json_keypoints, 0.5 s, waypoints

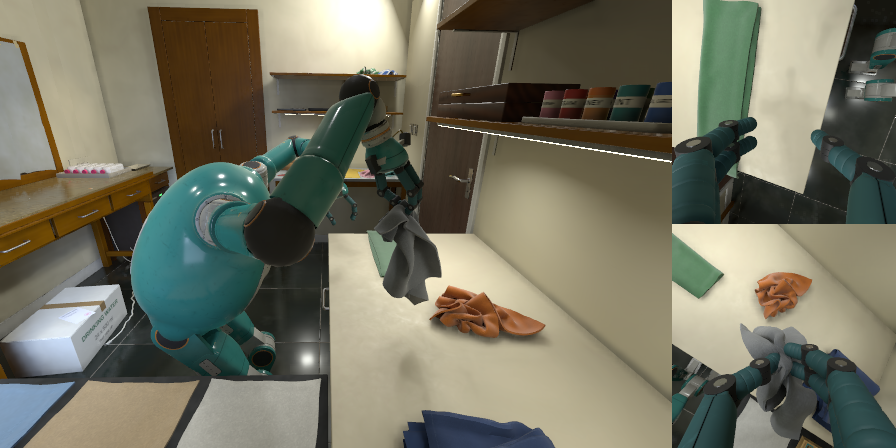R 453 -333 1159, 46 -1 -89, 50 -82 27, 3, tips 0 -11 144, 12 8 146, -12 10 145. L 417 192 941, 23 -14 -96, -97 -2 -23, 59, tips 0 39 145, 12 -37 146, -12 -38 146. Base. Camera 215 -911 1347, 15 92 -36, 99 -15 1
{"right": {"points": [398.0, -332.1, 1265.0, 447.7, -323.9, 1155.5, 459.1, -342.7, 1161.7], "thumb": [0.0, -10.8, 144.3], "index": [11.5, 8.0, 146.5], "middle": [-11.5, 10.4, 145.5]}, "left": {"points": [389.6, 209.0, 1056.9, 378.6, 191.0, 932.3, 455.4, 192.7, 950.3], "thumb": [0.0, 38.5, 145.4], "index": [11.5, -37.4, 146.5], "middle": [-11.5, -37.6, 146.4]}, "base": [0.0, 0.0, 0.000]}

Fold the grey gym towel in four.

{"right": {"points": [402.8, -324.1, 1265.1, 451.6, -310.1, 1155.8, 464.0, -325.5, 1161.3], "thumb": [0.0, 15.8, 128.2], "index": [11.5, -14.7, 133.8], "middle": [-11.5, -9.8, 135.3]}, "left": {"points": [402.8, 192.7, 1063.9, 382.3, 153.5, 945.5, 460.9, 158.0, 957.2], "thumb": [0.0, 38.6, 145.3], "index": [11.5, -38.0, 146.5], "middle": [-11.5, -38.3, 146.4]}, "base": [0.3, -0.2, 0.000]}
